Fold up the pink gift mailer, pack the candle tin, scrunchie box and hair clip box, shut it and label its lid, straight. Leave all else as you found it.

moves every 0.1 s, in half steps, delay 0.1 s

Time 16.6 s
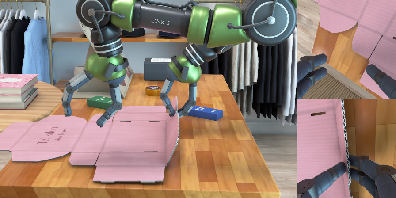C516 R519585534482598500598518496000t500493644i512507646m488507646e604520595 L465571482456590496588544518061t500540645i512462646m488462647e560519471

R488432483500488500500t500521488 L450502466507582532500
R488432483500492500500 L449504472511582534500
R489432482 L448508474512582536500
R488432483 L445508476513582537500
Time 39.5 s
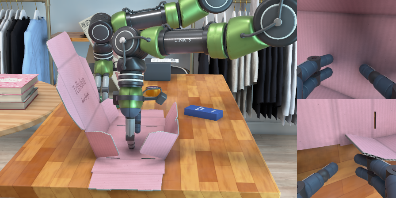C516 R469594573502591458496458410025t500478645i512520647m488521646e550514579 L491595513501593536496536407041t500529645i512471647m488471647e568521475

R570480455500490482500 Lt500522502
R557482439499492484500
R544488425499494488500
R527494424i500502500
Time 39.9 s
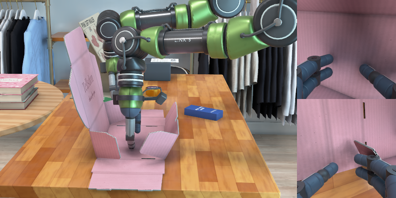C516 R481590567513590458496458409025t500478645i512520647m488521646e557517577 L491595513501593536496536407041t500529645i512471647m488471647e568521475

R512498428500498496500 Lt500523502
R497500435501500498500i500501500
R488502441499500502500i500499500
R504496469500502504500i500499500
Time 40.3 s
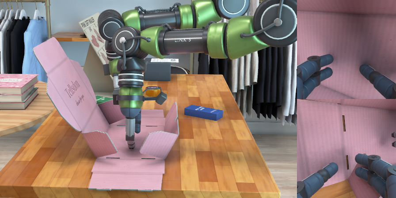C516 R484589555517589458496458409026t500478645i512522647m488520646e558517574 L491595513501593536496536407041t500529645i512471647m488471647e568521475

R537486506501504507500
R572470540510506511500 Lt500524502
R593456561524506515500
R609452564537500520500
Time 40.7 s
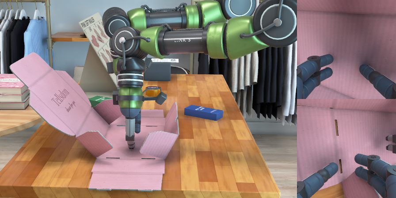C516 R489587554512590459496459409025t500478645i512521647m488520646e565519575 L491595513501593536496536407041t500529645i512471647m488471647e568521475

R620456556543492522500
R629466540540484519500 Lt500524502
R633478527532478511500
R629496516526480506500
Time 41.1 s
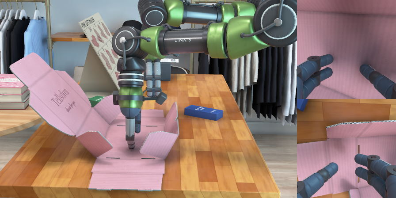C516 R508579564502598479503479402026t500478645i512521647m488521646e590522579 L491595513501593536496536407042t500529645i512471647m488471647e568521475

R622514508519484502500
R597540506513490500500
R566566505
R527574504
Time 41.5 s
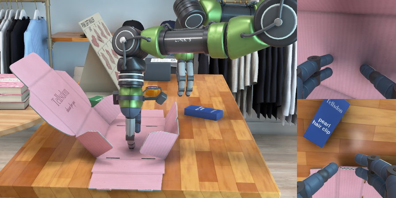C516 R528580567500600492513492401026t500478645i512521647m488521646e609520587 L491595513501593536496536407042t500530645i512471647m488471647e568521475

R495568502
R467546500
R447528500
R435514507
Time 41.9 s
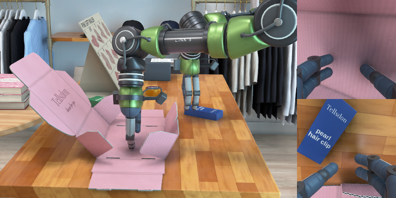C516 R530591567501600493514493401026t500478645i512521647m488521646e609520588 L491595513501593536496536407042t500530645i512471647m488471647e568521475

R426506516
R421498514496504500500
R419492504487506499500
R419486489480510500500
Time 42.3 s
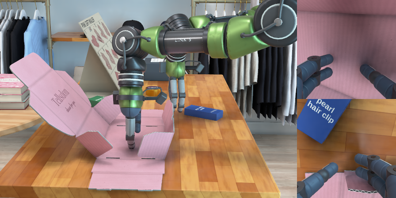C516 R519592569501600492513492401026t500478645i512521647m488521646e601521583 L491595513501593536496536407042t500530645i512471647m488471647e568521475

R422484472474512499500
R433486455472512498500
R447492440470512497500
R465498433472512498500
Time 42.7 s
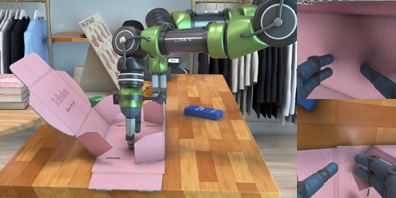C516 R507589566501598479507479402025t500478645i512521647m488520646e591522579 L491595513501593536496536407042t500530645i512471647m488471647e568521475

R481504432474512499500
R497506437478512501500
R507508442482512500500
R523510447487510500500i500502500
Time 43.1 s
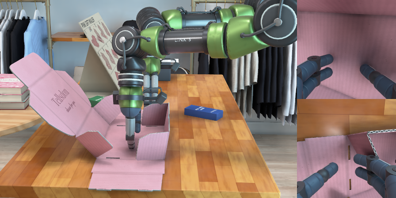C516 R503589555500593465500465407025t500478645i512519646m488521646e586522578 L491595513501593536496536407042t500530645i512471647m488471647e568521475

R541514451
R547516456
R543520465i500503501
R532520473
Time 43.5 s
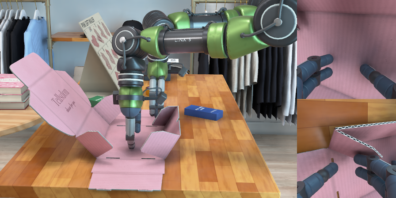C516 R508590546498591459496459409025t500478645i512520646m488521646e590522579 L491595513501593536496536407042t500530645i512471647m488471647e568521475

R524520482
R506508496i500502501
R484494510i500502501
R455478525
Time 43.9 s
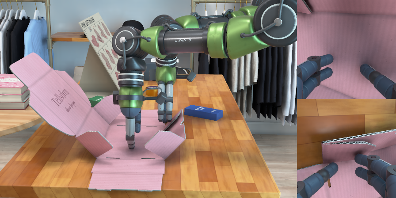C516 R513593543498591459496459409026t500478645i512521647m488521646e592522580 L491595513501593536496536407042t500530645i512471647m488471647e568521475

R435466536498500499500
R438450533506486501500
R459430516523464502500i500499499
R488426497536444508500
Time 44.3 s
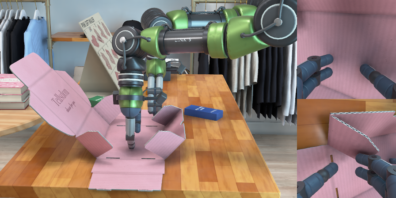C516 R505587548498591459498459409026t500478645i512523647m488521646e587522578 L491595513501593536496536407042t500530645i512471647m488471647e568521475

R510440478540432514500i500499499
R527462466536428521500
R537482458533428529500
R544496454529426531500
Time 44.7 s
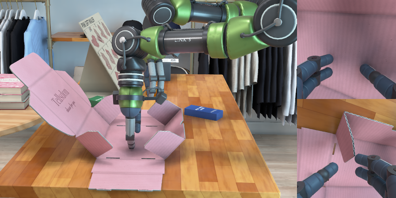C516 R505576547503598479533479408026t500478645i512521646m488521646e587522578 L491595513501593536496536407042t500530645i512471647m488471647e568521475

R546502453529426533500
R547504451527426532500
R547506451527426532500
R547506451527426532500
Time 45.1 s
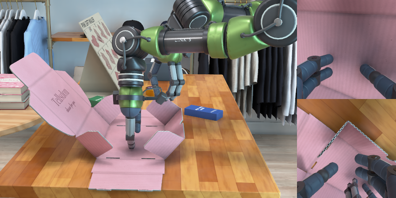C516 R512575540489599495570504429026t500478645i512521646m488521646e596522585 L491595513501593536496536407042t500530645i512471647m488471647e568521475

R547506451527426532500
R546506453527426532500
R546508453528426531500
R537506462521442525500
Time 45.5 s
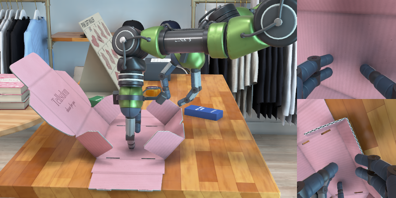C516 R520576532471596503590528467026t500478645i512521646m488521646e600520595 L491595513501593536496536407042t500530645i512471647m488471647e568521475

R522506477513464515500
R507504490
hold
hold
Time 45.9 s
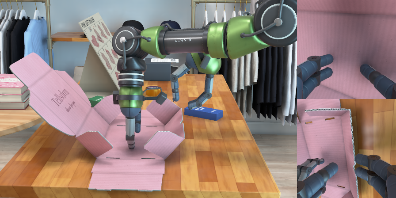C516 R525576527459591503591541495026t500478645i512521646m488521646e600519601 L491595513501593536496536407042t500530645i512471647m488471647e568521475

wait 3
R497504496
R495506496
hold
hold
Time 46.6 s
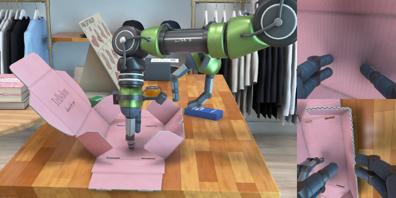C516 R524576527459591502591541495026t500478645i512521646m488521646e600519601 L491595513501593536496536407042t500530645i512471647m488471647e568521475

hold
R505524498500502513500 L502492496
R510544498502502525500 L502460496
R508556497503500532500 L503432495
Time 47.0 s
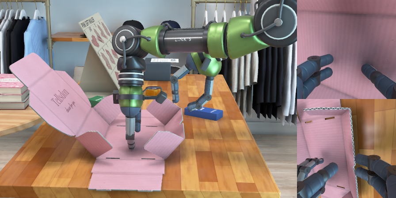C516 R525578527456590503590544494026t500478645i512521646m488521646e600519601 L491594513501593536496536407050t500538647i512471647m488471647e568521475

R502556496502498529500 L502416496t500502500
R490554498500498520500 L506436496t500484499
R481552502499500511500 L505466498t500480499
R483538503 Lt500484498
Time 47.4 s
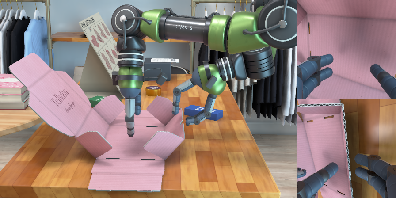C516 R524587527443582503582557495026t500478645i512521646m488521646e596520600 L491582512501593537496537407055t500543647i512471647m488471647e571521474

Lt500491499
L500502500t500496499
R500504500
hold
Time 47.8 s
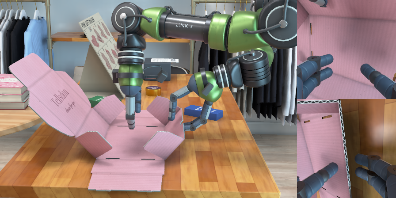C516 R522590527442582503582558495026t500478645i512521646m488521646e596520597 L491581512501593538496538407043t500531646i512471647m488471647e571521474

hold
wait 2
R504502500
hold
hold
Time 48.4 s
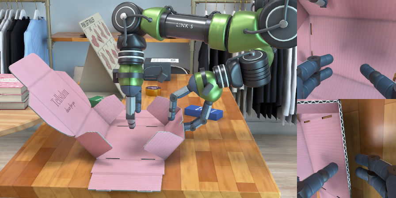C516 R522590527443582503582558495026t500478645i512521646m488521646e596520597 L491581512501593538496538407042t500530646i512471647m488471647e571521474

hold
hold
Rt500504500i500496500m500495500 L502480490
L506460478
Rt500504500i500496500 L509450462504500500500
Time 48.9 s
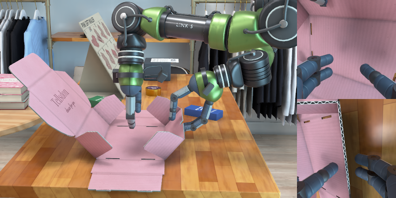C516 R522590527443582503582558495025t500479645i512521646m488520646e596520598 L491581512501593538496538407042t500530646i512471647m488471647e571521474

Rt500504500i500496500m500495500 L512456450510500498500
Rt500504500i500496500m500495500 L513470433514500498500
Rt500504500i500496500 L514482423516500499500
Rt500504500i500496500m500495500 L516492410516500499500
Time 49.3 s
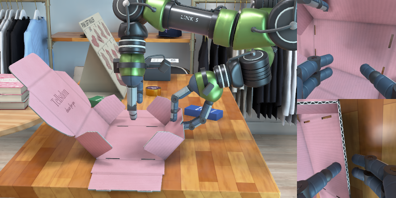C516 R522590527443582503582558495014t500484645i512516646m488514647e596520598 L493573504502591542496542409042t500530645i512471647m488471647e574522471

Rt500504500i500496500m500495500 L517498406518500500500
Rt500504500i500496500m500495500 L517502402518500500500
Rt500504500i500496500m500495500 L517504402515500500500
Rt500504500i500496500m500495500 L517506402515500500500
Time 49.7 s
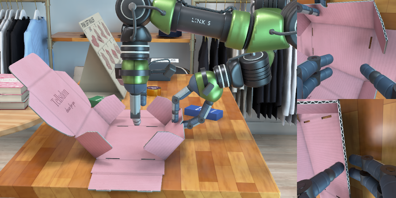C516 R522590527443582503582558495005t500488645i512512646m488509647e596520598 L495572489502586551497551414042t500530645i512471647m488471647e580522469

R502500501501500498500t500499500i500496500m500499500 L517508402516500499500
R497492501500500487500i500495500 L516514404517502497500
R490482502498500475500t500501500i500501500m500498499 L513520407516504494500
R487472500498500466500t500511495i500495497m500491496 L509530409517510488500
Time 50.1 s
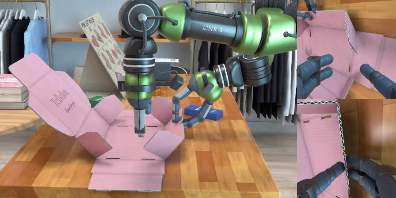C516 R522590527444583504583556495002t500489646i512507647m488508647e597520598 L498572473503580559497560420042t500530645i512471647m488471647e582522468

R484468501498500462500t500520491i500489494m500485493 L508538411517516482500
R485468500498500462500t500524487i500483491m500480490 L505546414519520478500
R484468501496500461500t500522488m500480490 L504548420516520479500
R485468500496500461500 L502536444511514485500
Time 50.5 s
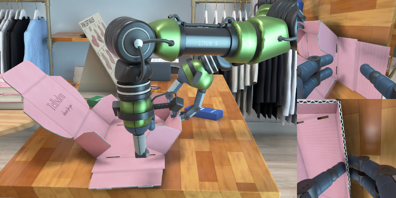C516 R520585527463593503593537494000t500492644i512507646m488507647e600520596 L499578458515573567497568427042t500530645i512471647m488471647e572521464

R484468501498502462500 L503520470
R486468502498500462500t500520489
R488470503497500463500 L503502499
R492480503497500474500
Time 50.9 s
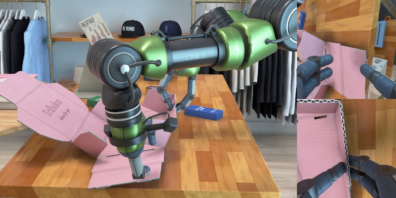C516 R517579527485599502599515493000t500493644i512507646m488507647e599521591 L500582451523568570497572431042t500530645i512471647m488471647e565520460

hold
R500498500500500496500
hold
hold
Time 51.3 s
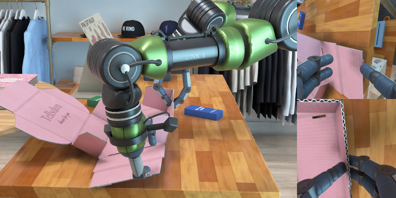C516 R516577527496600500600504493000t500493644i512507646m488506647e597522587 L500582451523568570497572431042t500530645i512471647m488471647e565520460

hold
Rm500479489
R501502503
L502500501
hold
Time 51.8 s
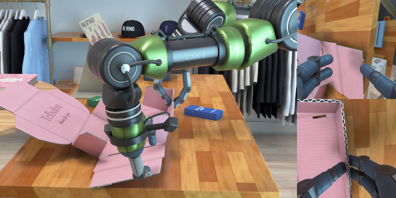C516 R516577527496600501600504493000t500493644i512507646m488506647e597522587 L500582451523568570497572431042t500530645i512471647m488471647e565520460

hold
L505522503500502500500
L506542505500504500500
L507554508
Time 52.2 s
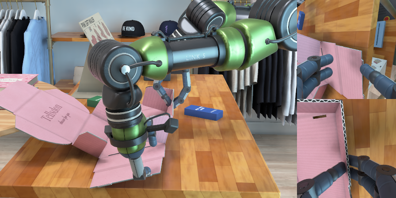C516 R516577528496600501600504493000t500493644i512507646m488506647e597522587 L500584451524568569497572431042t500530645i512471647m488471647e565520460

L505554513500504500500
L505542522
L504530533
L505516542
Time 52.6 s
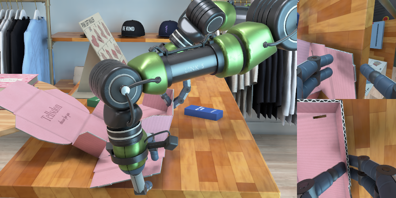C516 R516577528496600501600504493000t500493644i512507646m488506647e597522587 L501592453526567569495572431042t500530645i512471647m488471647e564520460

R504504502500500496500 L506506545499498502500
R507524499497502474500 L504494533500494504500
R512548497495504454500 L504484520499488511500
R518564495496502456500 L505484509500484513500
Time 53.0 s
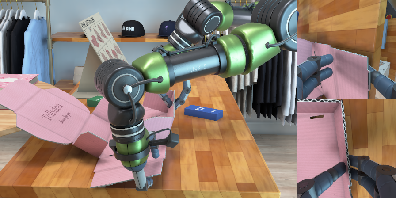C516 R517579528504600500600496493000t500493644i512507646m488507647e597522586 L501592460523568569496572431042t500530646i512471647m488471647e566520462

R521568492497502472500 L504490502501482516500
R516558494 L505496503503482517500
R506540496 L505496503501484516500
R502526501t500516492i500480490m500476487 L505496503501488512500
